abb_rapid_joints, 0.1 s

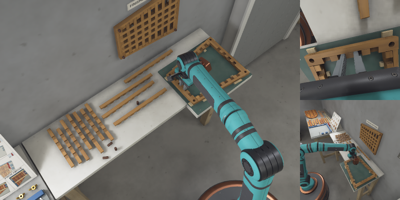R joints 20 11 93 0 75 77, 724 -242 35, 1 0 -100, 99 -12 1, 20. Camera 268 433 1419, 33 -32 -89, -70 -71 -1
MoveAbsJ [20.1,11.1,93.3,0.2,75.1,76.8], vmax, fine, tool0;
g_MoveTo 20.1;

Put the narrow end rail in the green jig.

MoveAbsJ [20.2,11.1,93.5,0.2,74.9,76.7], vmax, fine, tool0;
g_MoveTo 0.0;
